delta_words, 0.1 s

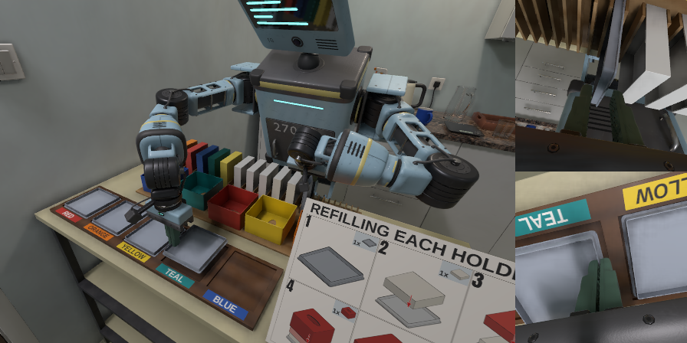R -197 489 478, 1 100 0, -89 1 46, 1. L 192 389 683, 30 76 58, -89 0 45, 22. Base. Camera 1339, 3 49 87, 100 -5 0

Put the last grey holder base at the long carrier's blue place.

R right 0 close 1 L left 1 down 19 tipaway 0 B500500500
